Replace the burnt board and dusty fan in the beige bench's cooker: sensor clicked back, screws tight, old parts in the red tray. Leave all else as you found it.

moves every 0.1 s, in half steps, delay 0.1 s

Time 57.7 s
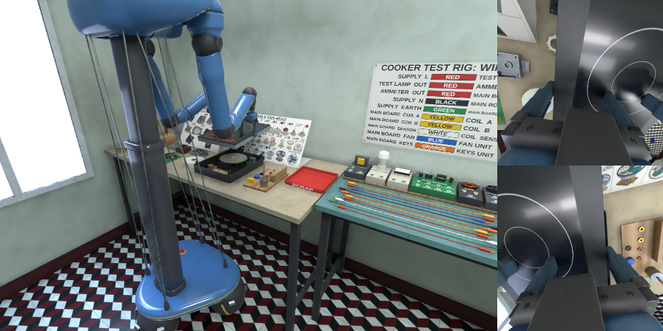C523 R497601618494598518581515443094e470575539 L457601647520598499578483440094e390575598

hold
hold
L519494486
B496496500
B490490500
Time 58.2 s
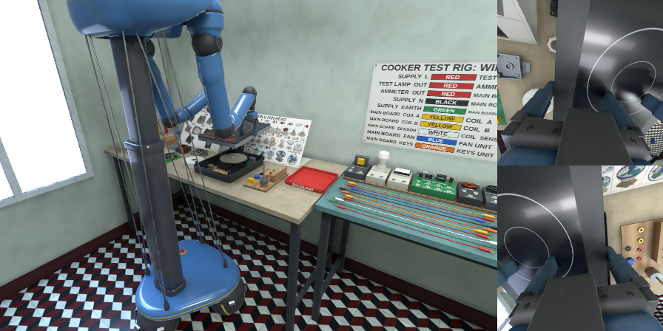C523 R497601618494598518581515443094e470574540 L457601648520598499578483440094e391574599

B483483500
R482488506507498503500 B476477500
B471472500
B467469500
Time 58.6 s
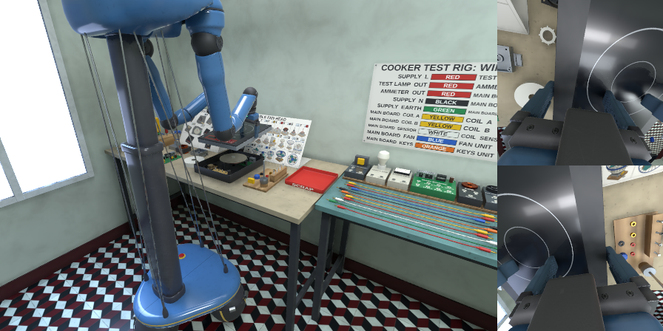C523 R498601607494598518581515443094e472574531 L459601636520598499578483440094e392574589

B465467500
B465466501
B467467501
B469469500
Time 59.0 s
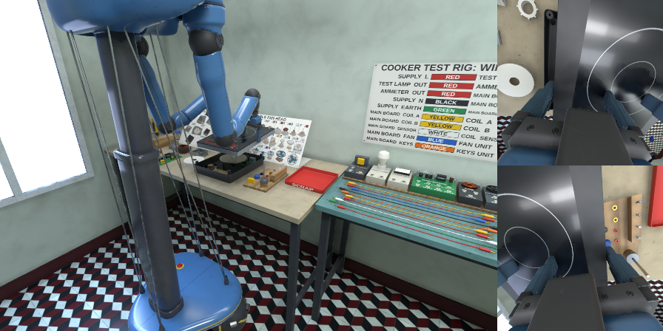C523 R501601585494598518581515443094e474574510 L462601614520598499578483440094e395574568

B473473500
B478479500
B484485500
B491492500
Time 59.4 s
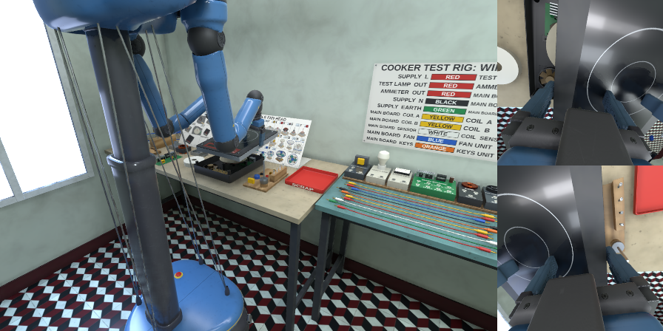C523 R504601569494598519581516443094e477574493 L464600598520598499578484440094e397574551

hold
B500499500
B501498500
B500496500
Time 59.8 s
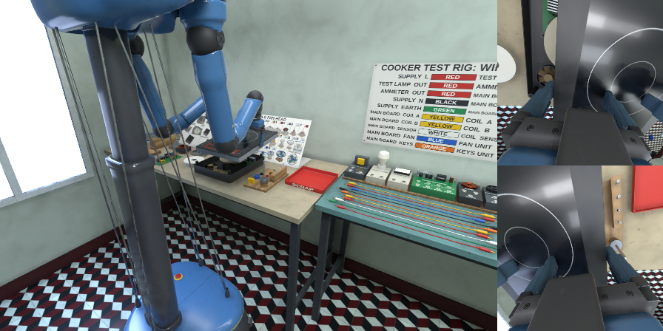C523 R504601568494598518581515443094e477574490 L464601597520598499578483440094e398574548

B500495500
B499494500
B499493499
B500492500
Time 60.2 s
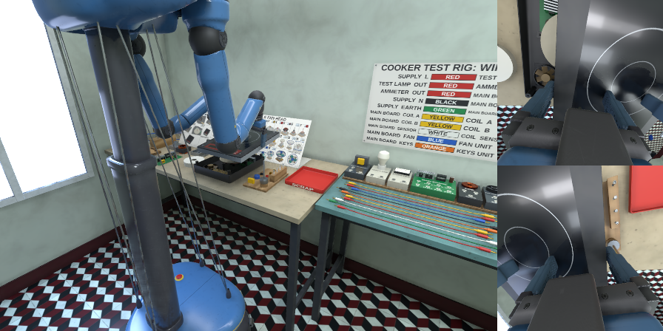C523 R506601566494598518581515443094e479574489 L466601595520598499578483440094e399574547

B500491500
B500491500
B500491500
B500490500
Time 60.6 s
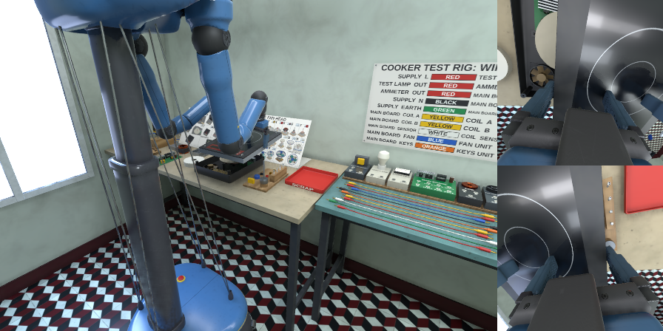C523 R509601564494598518581515443094e482574486 L469601593520598499578483440094e402574544

B499489500
B499490500
B500490500
R479492515 B500490500
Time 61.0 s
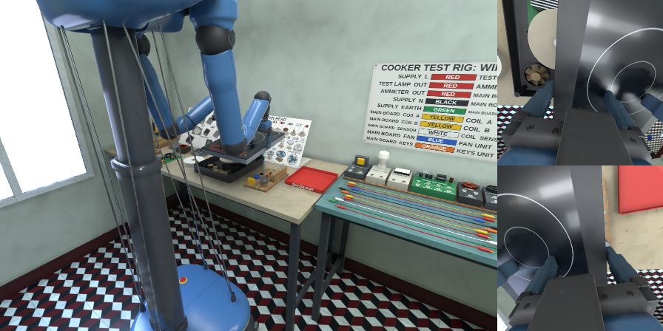C523 R512601561494598518581515443094e485574483 L473601590520598499578483440094e406574542

B500490500
B500491499
B500492499
B499493500
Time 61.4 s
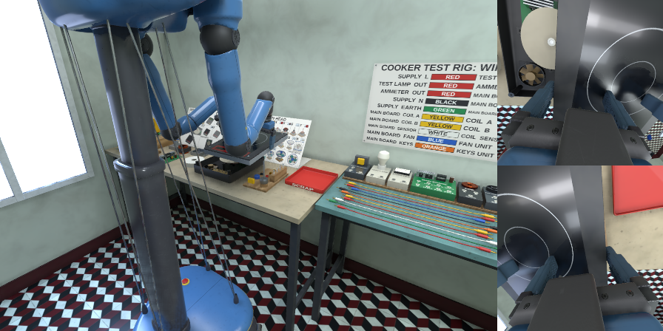C523 R516601558494598518581515443094e489574481 L477601588520598499578483440094e410574539

B499494500
B500495500
B500495500
hold
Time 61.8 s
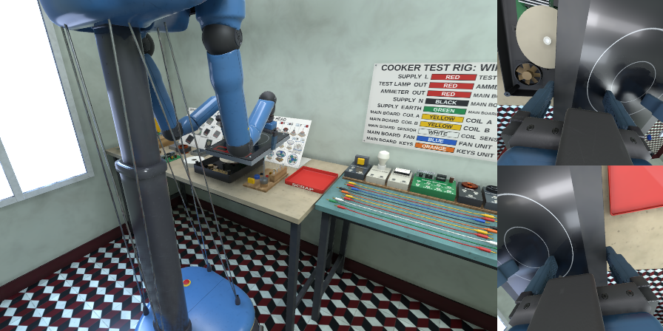C523 R518601557494598518581515443094e491574479 L478601586520598499578483440094e412574537

B500498500
hold
B500497500
B500493500
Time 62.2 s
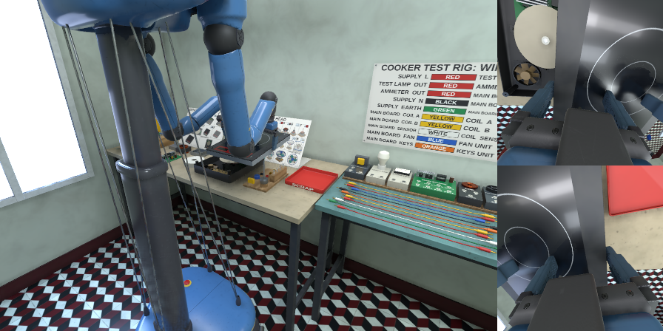C523 R519601556494598518581515443094e492574478 L479601585520598499578483440094e413574537

B499488500
B499483500
B499478500
B499474499
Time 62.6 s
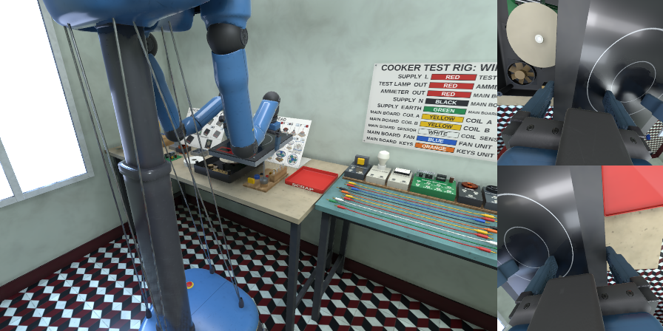C523 R523601553495598518581515443094e495574475 L484601582520598499578483440094e416574534

B499470499
B499466500
B499463500
B498459499
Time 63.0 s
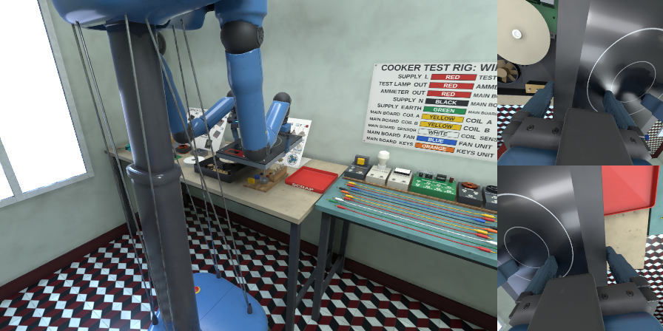C523 R534601544494598518580515443094e506574467 L495601573520598499578483439094e427574525

B498455499
B498451500
B499449500
B498447499
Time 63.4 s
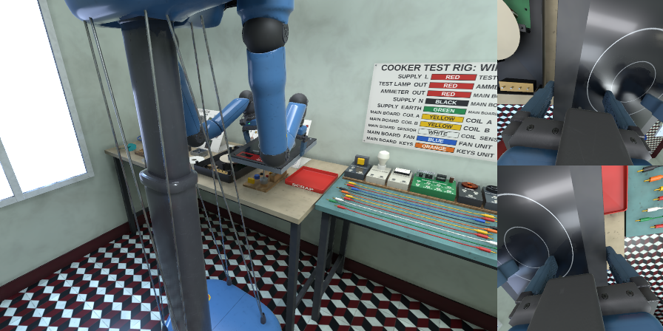C523 R550601531494598518580515442094e521574454 L511601560520598499578483439094e442574513

B498444499
B498442499
B498441499
B497440499
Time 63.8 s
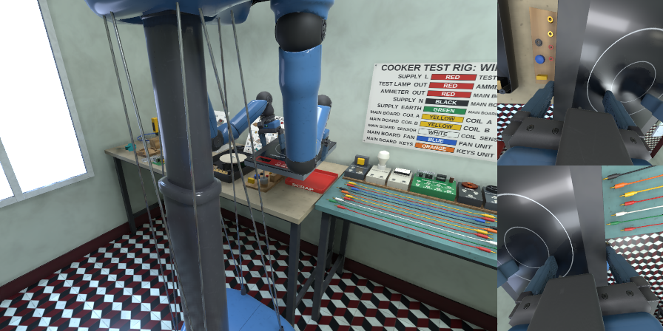C523 R570601515495598518580515442094e541574438 L531601544520598499578483439094e462574498

B498439499
B498439499
B498439499
B497439499
